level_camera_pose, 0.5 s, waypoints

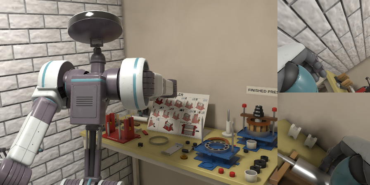R 4 638 2122, 1 100 1, 53 -1 85, 29, tips 22 37 152, 34 86 154, 9 86 154. L -603 592 1432, 85 4 52, 52 3 -85, 60, tips 21 -18 153, 30 -98 155, 6 -98 154. Base. Camera 675, -1 20 98, 100 5 0
R501659781501600501553499585029t500500500i500500500m500500500 L349648608585504552552503415060t500500500i500500500m500500500 B500500500

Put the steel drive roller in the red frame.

R499629776500600500516500599014t505541481i496477492m499479491
